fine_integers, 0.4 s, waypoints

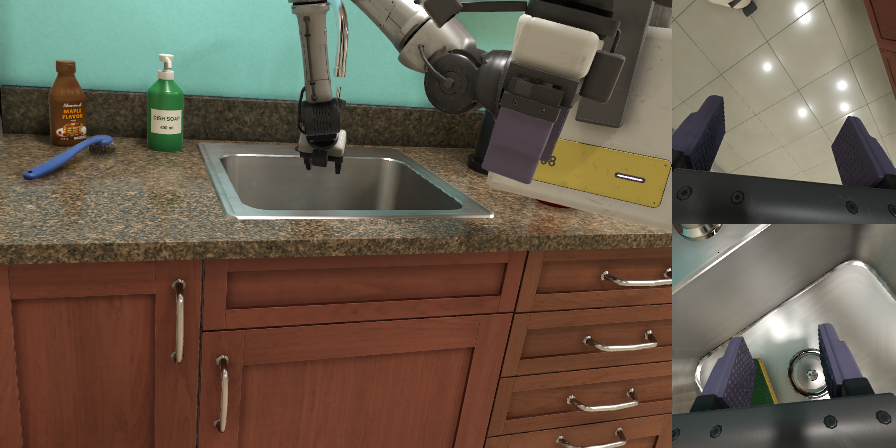R -123 -586 982, -64 -28 -72, -40 92 0, 56. L 538 8 1235, 3 -14 -99, -99 -10 -2, 94. Base. Camera 1067 137 1342, -82 -46 -34, -52 85 10
-12297,-58597,98201,4880,-23316,1989,5621,53827,840,123502,22685,-20468,1759,9400,0,0,0

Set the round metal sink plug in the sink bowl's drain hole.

done
